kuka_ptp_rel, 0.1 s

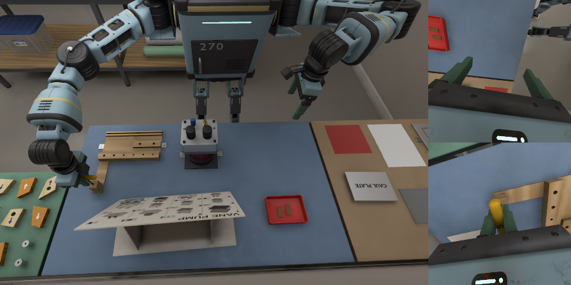R joints 99 51 -95 51 93 -77 -89, 571 -522 908, 1 -1 -100, -100 2 -1, 15. L joints 129 53 -99 119 -73 87 149, 401 216 1096, -1 -8 -100, -99 11 0, 104. Torso joints 474. Base. Camera 880 -94 1643, -52 5 -85, 6 100 2

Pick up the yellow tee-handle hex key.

R: PTP_REL {A1 0.86, A2 0.41, A3 0.25, A4 0.73, A5 -0.25, A6 -1.02, A7 0.33}
R: GRIP(0.1)
